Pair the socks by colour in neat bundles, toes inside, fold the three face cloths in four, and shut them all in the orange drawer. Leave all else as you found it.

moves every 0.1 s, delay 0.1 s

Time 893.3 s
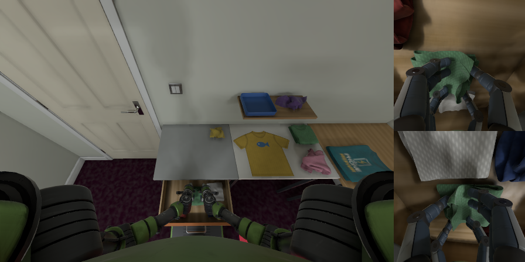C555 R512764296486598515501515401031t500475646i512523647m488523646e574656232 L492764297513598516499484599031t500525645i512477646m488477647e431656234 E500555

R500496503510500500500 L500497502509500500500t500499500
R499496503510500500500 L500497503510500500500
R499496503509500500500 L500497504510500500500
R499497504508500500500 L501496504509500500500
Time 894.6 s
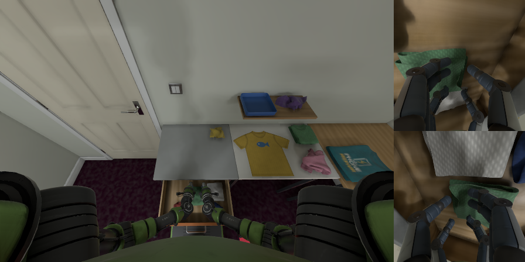C555 R512761299486593534501534406030t500476646i512523647m488523646e575656235 L492762300513593534499466594030t500524645i512477646m488477647e430656236 E500555

R500498498498500500500 L500498498499500500500
R500496497496500500500 L500496495497499499500
R500495494492500500500 L500495492493498499500
R499495493489500500500 L500494489489496498500
R499496490487500500500 L499495487486495499500
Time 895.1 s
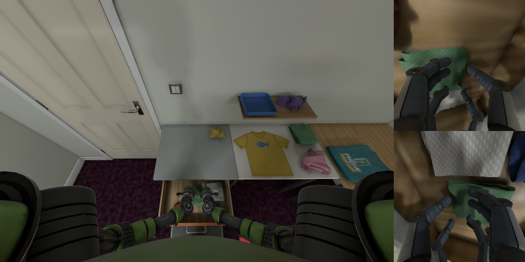C555 R512760298486595528501529404030t500476646i512523647m488523646e576655233 L492761298513595529497471596030t500524645i512477646m488477647e428656234 E500555

R498497488485500500500 L499497485484495499500
R498500486484500500500 L500500485483494499500
R498502486484500500500 L500503485483494498500
R498506488487499500500 L501506488485495499500
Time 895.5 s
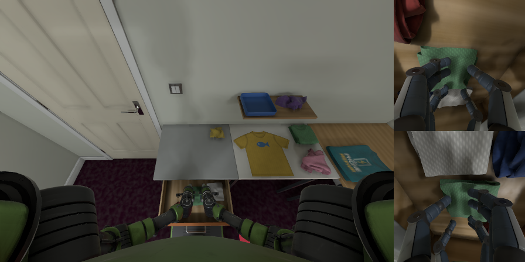C555 R512760293486598512501512401030t500476646i512523647m488523646e576655231 L492760293513598513491488599030t500524645i512477646m488477647e427655233 E500555

R497508491490499500500 L501508490489496499500
R498509493493500500500 L501508493493497500500
R498508495 L500508495496498500500
R499505497498500500500 L500505498497498500500
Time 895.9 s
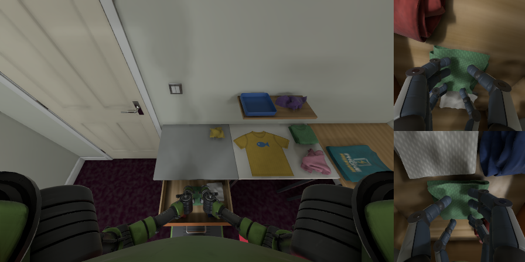C555 R511762291486599502502502400030t500476646i512523647m488523646e574655231 L492762290514599502486499599030t500524645i512477646m488477647e429656233 E500555

hold
R500501499 L500501499
L499500499500500500500
hold
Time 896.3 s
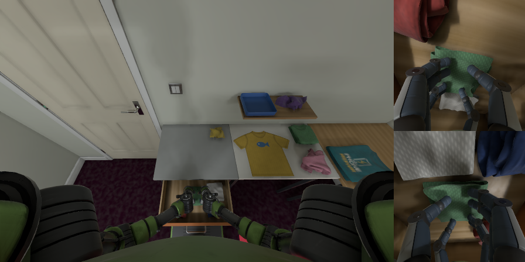C555 R511764290486599500502500400030t500476646i512523647m488523646e574656232 L492764290514599500485502599030t500524645i512477646m488477647e430656233 E500555

hold
L500500500
hold
L500501500
hold
L500501499
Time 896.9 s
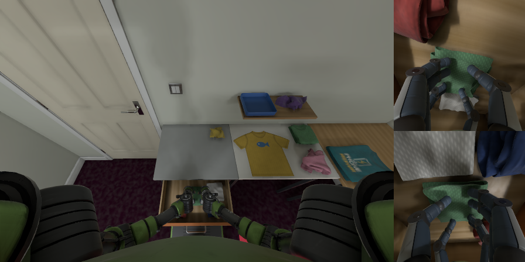C555 R511764290486599500502500400030t500476646i512523647m488523646e574656232 L492764290514599500485502599030t500524645i512477646m488477647e430656233 E500555

R500500500 L501501499
hold
L501501500
L500501500
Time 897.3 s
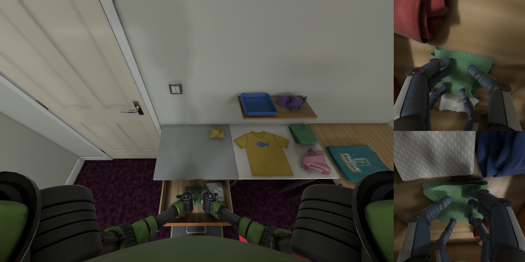C555 R511764290486599500502500400030t500476646i512523647m488523646e573656232 L492764289514599500485502599030t500524645i512477646m488477647e430656234 E500555

R500501501 L500501501
R500501503 L500501503
R499500506 L500501507
R498500509 L499501510
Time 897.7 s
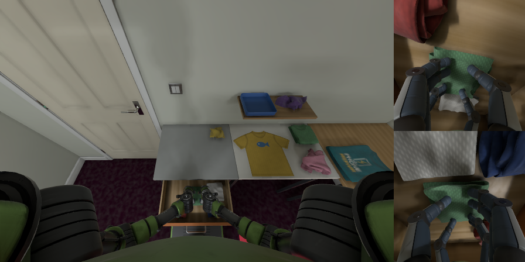C555 R511764291486599500502500400030t500476646i512523647m488523646e573656232 L492765291514599500485502599030t500524645i512477646m488477647e431656234 E500555

R497500512 L497501512
R496500514 L495501513
R493500514 L493501514
R491499513 L491501513
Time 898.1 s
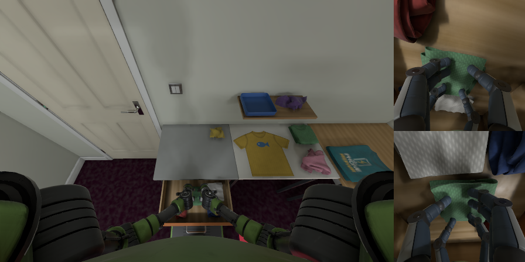C555 R509764295486599500502500400030t500476646i512523647m488523646e570656233 L491765295514599500485502599030t500524645i512477646m488477647e433657234 E500555

R487499511 L488501511
R484499508 L484501508
R479499505 L480501505
R477499502 L476501502
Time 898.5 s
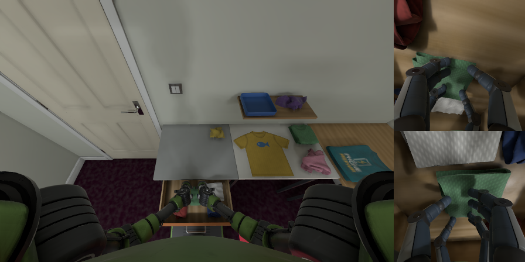C555 R505764298486599500502500400030t500476646i512523647m488523646e566657236 L486766298514599500485502599030t500524645i512477646m488477647e434656232 E500555

R474498501 L473501500
R472497500 L471501500
R470497499 L471501499
R470498498 L470502499
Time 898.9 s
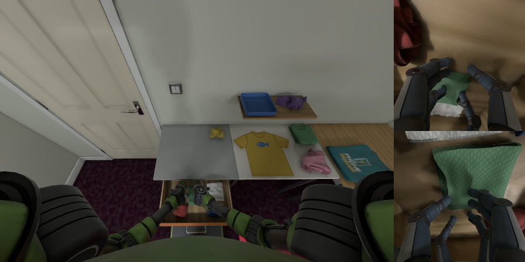C555 R496763298486599500502500400030t500476646i512523647m488523646e561658241 L477766298514599500485502599030t500524645i512477646m488477647e434655227 E500555

R469499499 L470501499
R470499499 L469501499
R470498499 L470501499
R471497499 L472501500
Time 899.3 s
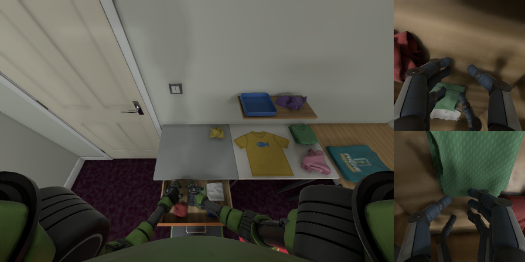C555 R486763298486599500502500400030t500476646i512523647m488523646e555658245 L467767298514599500485502599030t500524645i512477646m488477647e436655221 E500555

R475497499 L475501499
R478498499 L477502499
R482498499 L481502499t500501500i500500501
R486499499 L485502499
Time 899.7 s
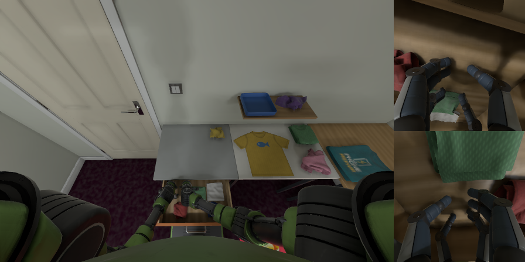C555 R478763298486599500502500400030t500476646i512523647m488523646e549658248 L460767298514599500485502599029t500523645i512477646m488477647e440654218 E500555

R491499500 L490503499
hold
hold
hold
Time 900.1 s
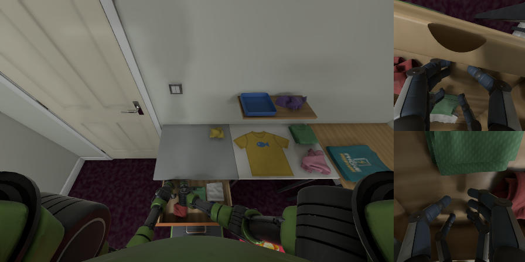C555 R476762298486599500502500400030t500476646i512523647m488523646e547657249 L458767298514599500485502599029t500524645i512478646m488477647e441654217 E500555

hold
Li500498502
R500499500 L500502499t500501501
R501497499 L502498498
R504495498 L504493497
R509493496 L509488496i500497501
R514492494 L514484495t500499500i500499500
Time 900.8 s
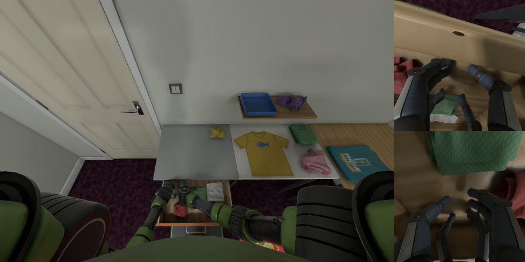C555 R476761298486599500502500400030t500476646i512523647m488523646e549658248 L458766298514599500485502599031t500525646i512477648m488477647e440653216 E500555

R521493493 L521485493t500499499i500500499
R526494492 L526488491i500501499
R530496492 L530491491
R533497491 L533493491
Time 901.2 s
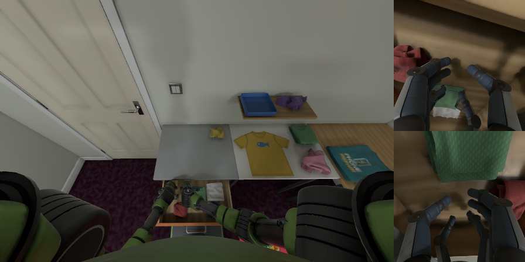C555 R483759296486599500502500400030t500476646i512523647m488523646e557658244 L465761295514599500485502599030t500524645i512477647m488477647e434653215 E500555

R534498491 L535495491
R535499491 L535497491
R536500492 L535498491
R536501492 L535500491
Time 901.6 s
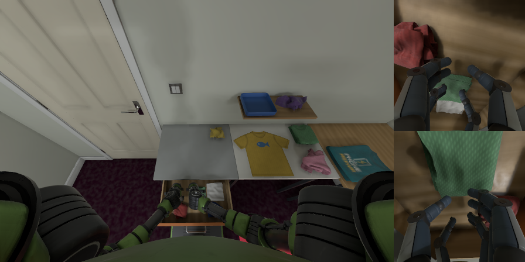C555 R494759293486599500502500400030t500476646i512523647m488523646e567657239 L475760293514599500485502599030t500524645i512477647m488477647e427653222 E500555

R535503493 L535502492
R532505493 L533504493
R528508494 L529507495
R523510495 L523510495
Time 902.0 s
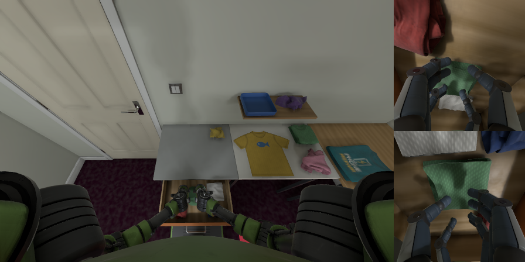C555 R505760291486599500502500400030t500476646i512523647m488523646e573656233 L486761290514599501485501599030t500524645i512477647m488477647e427655230 E500555

R516512497 L517512496
R511512497 L511512497
R506509498
hold
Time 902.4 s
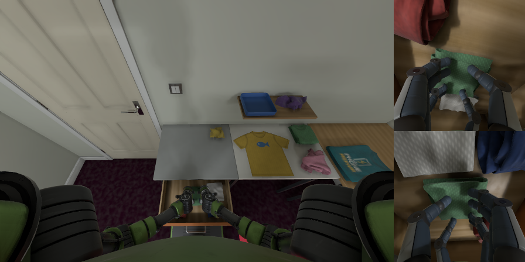C555 R510763290486599500502500400030t500476646i512523647m488523646e573656232 L491764289514599500485502599030t500524645i512477647m488477647e430656233 E500555

hold
hold
hold
R500502500 L500502500
R500504500 L500503500
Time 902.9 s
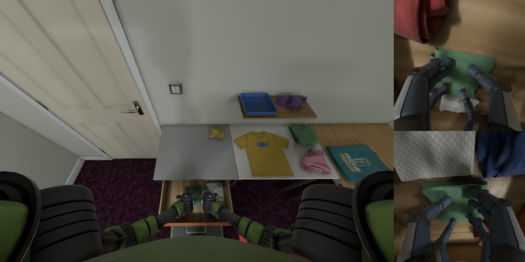C555 R511764290486599500502500400030t500476646i512523647m488523646e573656232 L492765289514599500485502599030t500524645i512477647m488477647e431656234 E500555

R500505500 L500504500
R500504500
hold
hold
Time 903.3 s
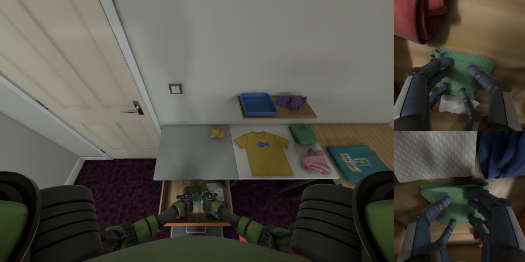C555 R511766290486599500502500400030t500476646i512523647m488523646e572656233 L492766289514599500485502599030t500524645i512477647m488477647e431656234 E500555

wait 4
R500501500i500499500 L500502499
hold
L500501500
R499501499
L500501500
R500501501 L500501501
R500501504 L500501503
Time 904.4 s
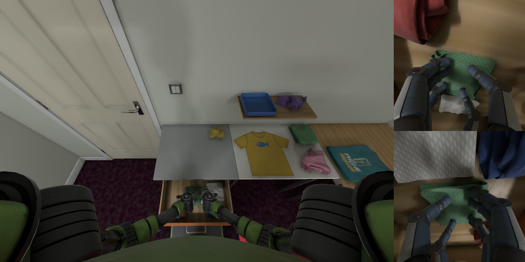C555 R511766290486599500502500400030t500476646i512523646m488523646e572656233 L492766289514599500485502599030t500524645i512477646m488477647e431656235 E500555

R499501507 L499502507t500500501
R498501510 L498502510i500500501
R497501513 L496501512
R495501515500500500500 L495502514
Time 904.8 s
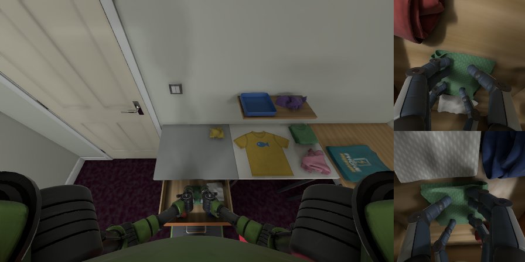C555 R508769290486599500502500400030t500476646i512523646m488523646e569658232 L490768289514599500484502599030t500524646i512476646m488477647e431659232 E500555

R493501515 L492502514t500501500
R491500514 L490502514
R488500512 L487503512
R485500510 L484503509i500502500
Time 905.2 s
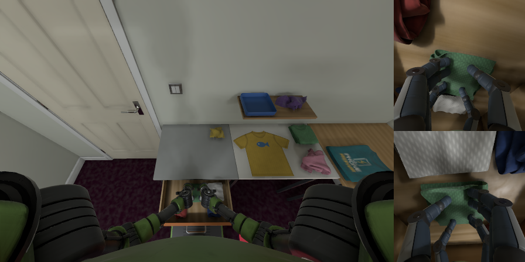C555 R506769294486599499502499400030t500476646i512523646m488523646e566659234 L488768293514599500484502599030t500523646i512476647m488477647e432659232 E500555

R486500506 L485503505
R490500504 L489503502
Lt500501500
hold
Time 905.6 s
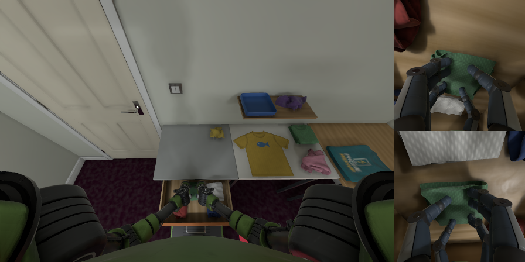C555 R504766298486599499502500400030t500476646i512522646m488523646e564657238 L486766298514599500485502599029t500524646i512478646m488477647e434657232 E500555

R499500500i500501501 Li500500501
Lt500501500
hold
Li500499501
R499501500 L497502499
R497501500 L495502499
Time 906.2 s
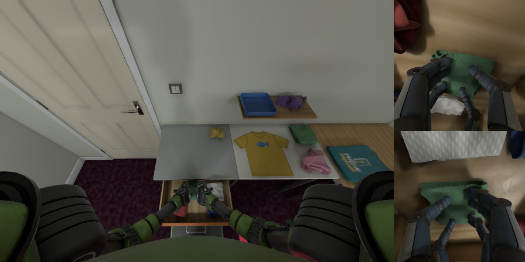C555 R504766299486599499502500400030t500476646i512522647m488523646e564657238 L486766298514599500485502599030t500524645i512478646m488477647e434657232 E500555

R493501500 L492502499
R488500500 L486503498
R483500499 L481503498i500498502
R478500499 L476504498
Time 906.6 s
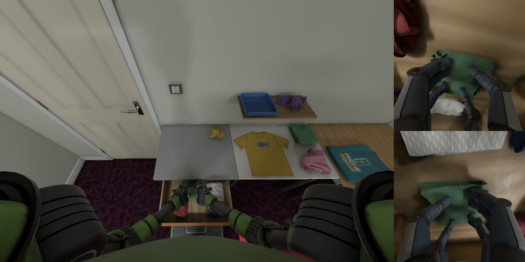C555 R501766299486599499502500400030t500476646i512522647m488523646e562658240 L483766298514599500485502599030t500525646i512478646m488477647e434656230 E500555

R475499499 L473504498
R472499500i500502500 L471505498i500497502
R472499499 L469505498
R470498500 L468505498i500496502
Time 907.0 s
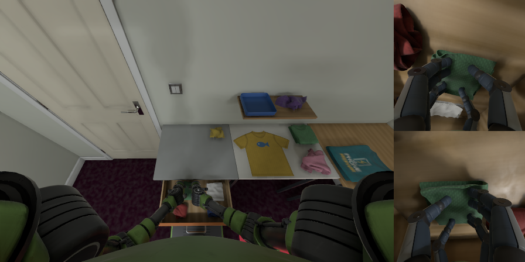C555 R494766298486599500502500400030t500476646i512523647m488523646e559658243 L476766298514599500485502599030t500525646i512479646m488477647e434656227 E500555

R471498499 L468506497
R471498500i500499500 L468506497i500495502
R473499499i500499500 L469506497t500499500
R476499499 L472505497i500494502
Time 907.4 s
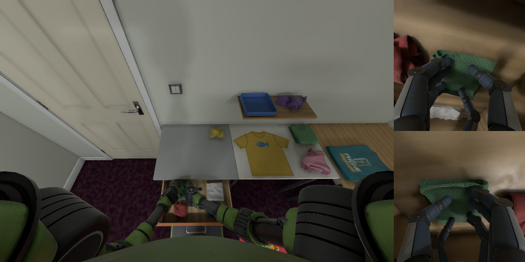C555 R483765298486599500501500400030t500476646i512523647m488523646e551658248 L466766299515599500485502599029t500524645i512479646m488477647e437654220 E500555

R479498500 L475505497
R484499500 L480505497
R488499500 L485505498t500501500i500494503
R493500500 L490505498
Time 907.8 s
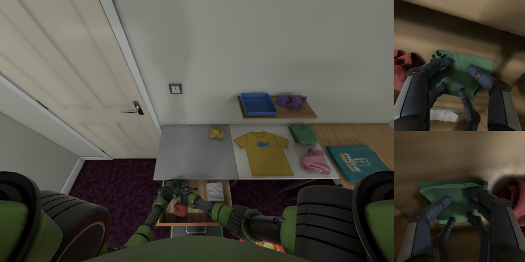C555 R478765298486599500501500400030t500476646i512523647m488523646e547657249 L460766298514599500485502599029t500523645i512477646m488477647e439654218 E500555

hold
L496505497
hold
hold
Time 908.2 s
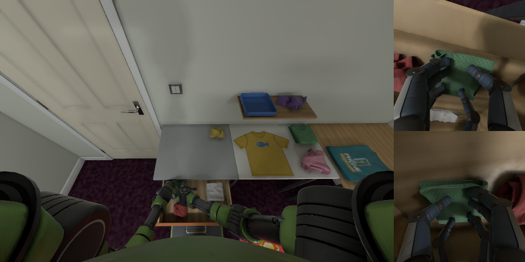C555 R477765298486599500502500400030t500476646i512523647m488523646e545657250 L459766298514599500485502599030t500524645i512477646m488477647e440654217 E500555

hold
R501495499 L498499497
R503489499 L500492496
R510482497 L506484495t500501501
R518476494 L513477493t500500501
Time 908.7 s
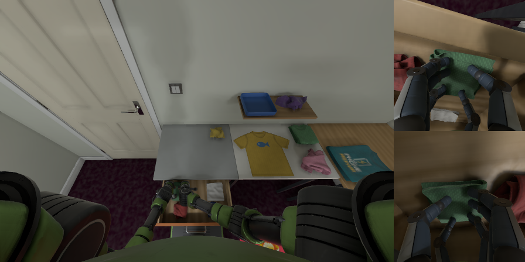C555 R478762298486599500502500400030t500476646i512523647m488523646e549658248 L459764297514599500485502599032t500524645i512473649m488477647e440653215 E500555

R527473491502500500500 L520472492502500500500i500502499
R533470491503500500500 L524470490503501500500t500499500i500504498
R536469492506500499500 L526468492506501500500
R537467494509500499500 L526467493508501500500
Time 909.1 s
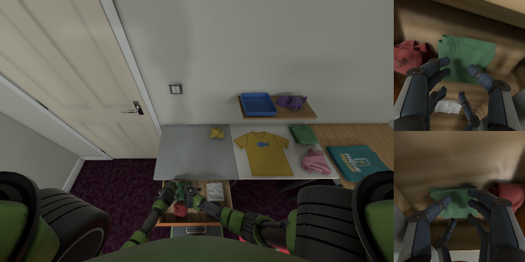C555 R487753295486599503502503400030t500476646i512523647m488523646e563658241 L466755295514599503486499599031t500524646i512476647m488477647e431651211 E500555

R537467496511500498500 L526466496510502500500
R536467498512500498500 L525466497510502500500
R536467500512501498500 L524465499511502500500
R535467502513501498500 L523465501511501500500
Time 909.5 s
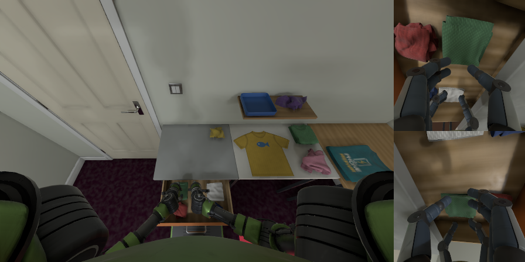C555 R498744295488598513502513401030t500476646i512523647m488523646e573656236 L473745294513598512487490599030t500524646i512476647m488477647e421649213 E500555

R534467507514501497500 L521466507513501500500
R532467512516501497500 L519467512514501500500
R532467516517502497500 L518467516515502500500
R531467519517502497500 L517467518515502501500
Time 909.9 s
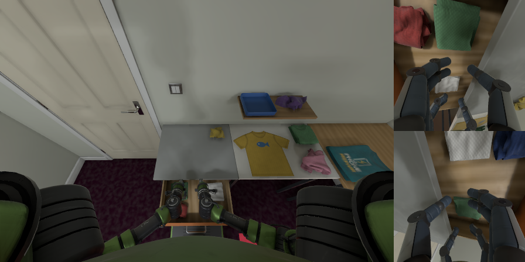C555 R510731298492595531501531405030t500476646i512523647m488523646e587652230 L480733298513595528489474596030t500524646i512476647m488477647e412648219 E500555

R531468519517502496500 L517467519515501501500
R530468519517502496500 L517468519516501501500
R530469520517502496500 L516468519516501500500
R529469522517502496500 L516469521516501500500
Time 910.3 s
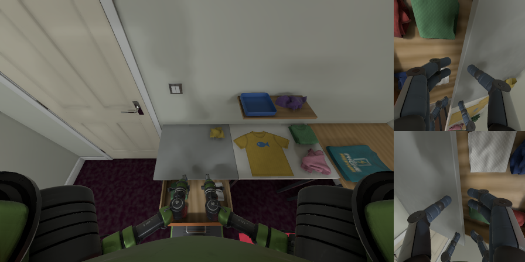C555 R519722304496589546501546411030t500476646i512523647m488523646e591649226 L485723303513590541491460591030t500524646i512476647m488477647e411648223 E500555

R528473526515502497500 L516472525514501500500
R525477530513501497500 L515477531513501501500
R523481535511501498500 L515481536511501501500
R521484539510501498500 L514484539510501501500
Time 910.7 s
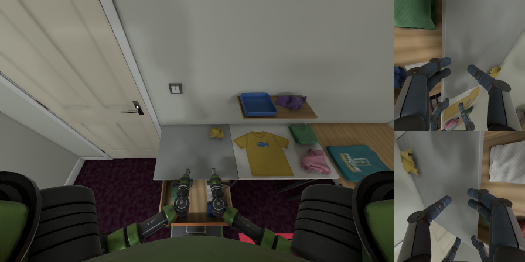C555 R527713314499580560501560420030t500476646i512523647m488523646e592647219 L490715312513583555492446584030t500524646i512476647m488477647e413650225 E500555

R521486542509501499500 L514485541510501501500
R520486543509501499500 L514486542510501501500
R520487542509501499500 L514486543510501501500
R520487542508501499500 L513487543509501501500
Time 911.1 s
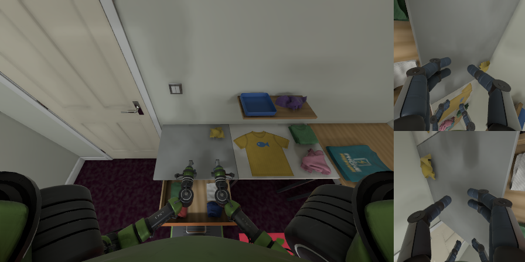C555 R534708327501574568501568426030t500476646i512523647m488523646e582648211 L494710326513576563494437577030t500524646i512476647m488477647e422653226 E500555

R520487542508501499500 L514486542509501501500
R520486542508501499500 L514486542509501501500
R519487540508501499500 L514486540510501500500
R518488538508501499500 L512487538509500500500
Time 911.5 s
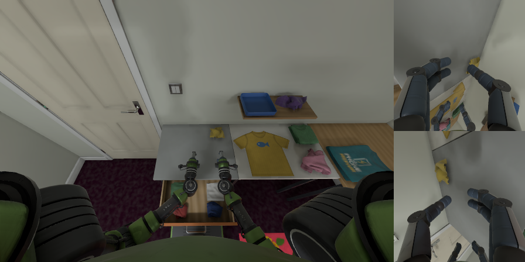C555 R540704341502567574501574433030t500476646i512523647m488523646e570651212 L499705340513570571495429571030t500524646i512476647m488477647e431656231 E500555

R514490530506501499500 L510490530507500500500
R511493522505501499500 L507492522505500501500
R506495513 L504495513
L502497506502500500500
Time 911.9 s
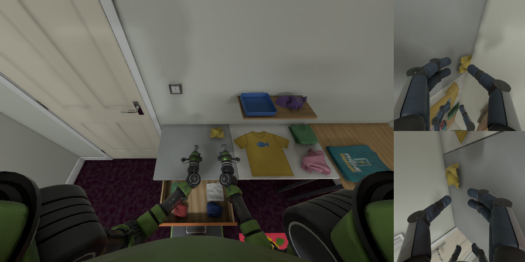C555 R545701351504562578501578438030t500476646i512523647m488523646e564653216 L502702350512564576496424565030t500524646i512476647m488477647e438657235 E500555

hold
hold
hold
hold
hold
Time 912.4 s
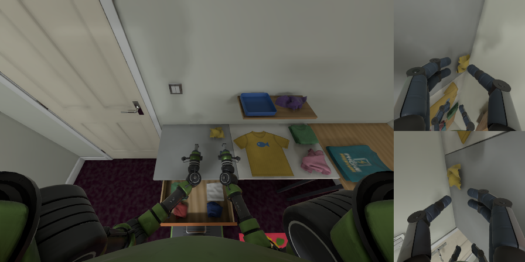C555 R546701352504561579501579439030t500476646i512523647m488523646e563654218 L502701351513563576496423564030t500524646i512476647m488477647e439657237 E500555

hold
R499499499
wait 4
R500503499e500504500 L500504499e500504500
R500511499e500512500 L500511499e500512500
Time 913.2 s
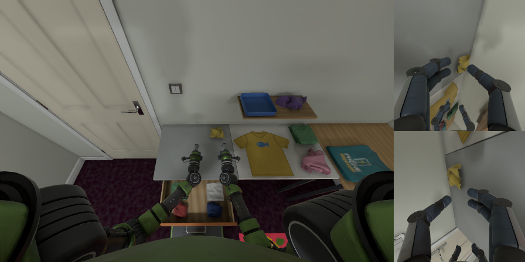C555 R545700352504561579501579439030t500476646i512523647m488523646e563654217 L502701351513563576496423564030t500524646i512476647m488477647e439658237 E500555

R500520499e500520500 L500521499e500520500
R500529499e500526501 L500529499e501525500
R500532500e500528502 L500532499e501527501
R500532500e500528502 L500531500e501528501
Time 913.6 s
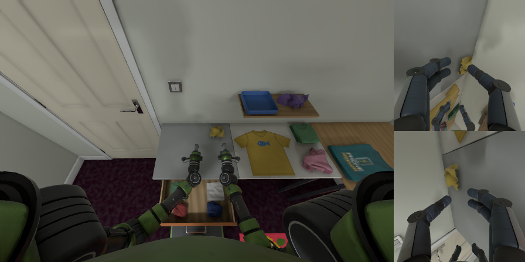C555 R542703354504561579501579438030t500476646i512523647m488523646e560656220 L499704353512563576495423564030t500524646i512476647m488477647e436660239 E500555

R500528499e500528500 L500528500e500528500
R500527499e500528500 L499527500e500528500
R500526499e500528499 L499526499e499528499
R500526499e500528500 L499526499e499528499
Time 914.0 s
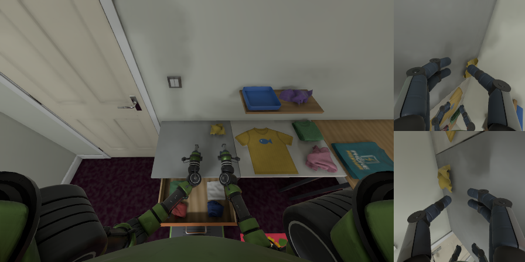C555 R543704354504561579501579439030t500476646i512523647m488523646e561657219 L500705352513563576496423564030t500524646i512476647m488477647e437660238 E500555

R500521499e501527498 L500521499e499528498
R499514499e501520498 L500514499e499520499
L500506499
hold
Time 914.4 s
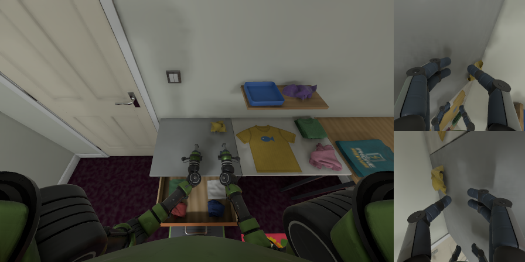C555 R543698352504561579501579439030t500476646i512523647m488523646e561652217 L500699351513563576496423564030t500524646i512476647m488477647e437656236 E500555

hold
R500500499
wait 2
R499498507499501500500
R499496516498503501500
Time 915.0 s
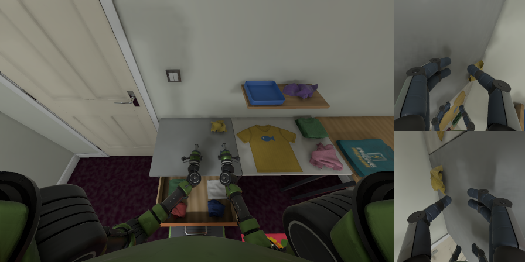C555 R543697352504561579501579438030t500476646i512523647m488523646e561651218 L500698351513563576496423564030t500524646i512476647m488477647e437654236 E500555

R498494527497506502500
R497492534495508502500
R496491541494510502500
R495491545493511502500
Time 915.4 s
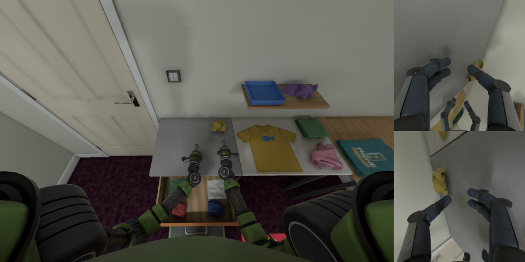C555 R543695361508564576495577436030t500476646i512523647m488523646e559653228 L500698351513563576496423564030t500524646i512476647m488477647e437654237 E500555

R496491548493511502500
R496491549492511503500
R498493550492510503500
R500495550491509503500
